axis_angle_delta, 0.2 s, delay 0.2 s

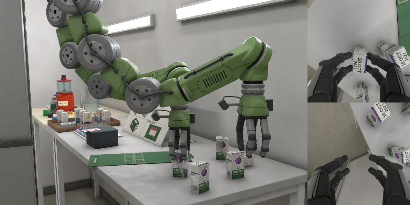R 500 -416 138, 0 0 -100, 27 96 0, 50, tips 18 -33 147, 18 32 147, -18 33 146, -18 -32 147. L 389 -182 75, 0 0 -100, 53 85 0, 33, tips 18 25 146, 18 -24 146, -18 -21 146, -18 24 146. Base. Camera -37 -1200 387, 31 94 -13, 95 -32 -2

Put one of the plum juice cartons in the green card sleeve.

right position: 0.9 -1.0 0.3; rotation: 0.10 0.18 -0.98 5.1; gripper: 5.3; thumb: 0.0 -0.2 0.0; index: 0.0 0.3 0.0; middle: 0.0 0.3 0.0; ring: 0.0 -0.3 0.0
left position: 0.0 0.0 0.5; gripper: 1.8; thumb: 0.0 -0.4 -0.1; index: 0.0 0.5 -0.2; middle: 0.0 0.6 -0.1; ring: 0.0 -0.6 -0.2
base: 0.0 0.0 0.0
